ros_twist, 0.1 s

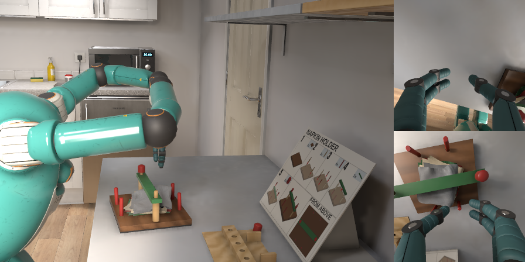R 450 19 156, 1 7 -100, 1 100 7, 36, tips 0 -27 145, 12 26 146, -12 26 147. L 471 290 144, -1 0 -100, 26 -97 0, 34, tips 0 26 146, 12 -25 147, -12 -25 146. Base. Camera 295 -1336 559, 19 96 -22, 98 -19 3

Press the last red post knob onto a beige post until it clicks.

right_twist: {linear: {x: 0.137, y: -0.132, z: -0.025}, angular: {x: -0.05, y: 0.04, z: 0.00}}
right_gripper: {position: 0.036}
right_thumb: {thumb_x: 0.000, thumb_y: 0.000, thumb_z: 0.000}
right_index: {index_x: 0.000, index_y: 0.000, index_z: 0.000}
right_middle: {middle_x: 0.000, middle_y: 0.000, middle_z: 0.000}
left_twist: {linear: {x: 0.000, y: 0.000, z: 0.000}, angular: {x: 0.00, y: 0.00, z: 0.00}}
left_gripper: {position: 0.034}
left_thumb: {thumb_x: 0.000, thumb_y: 0.000, thumb_z: 0.000}
left_index: {index_x: 0.000, index_y: 0.000, index_z: 0.000}
left_middle: {middle_x: 0.000, middle_y: 0.000, middle_z: 0.000}
cmd_vel: {linear: {x: 0.000, y: 0.000}, angular: {z: 0.00}}
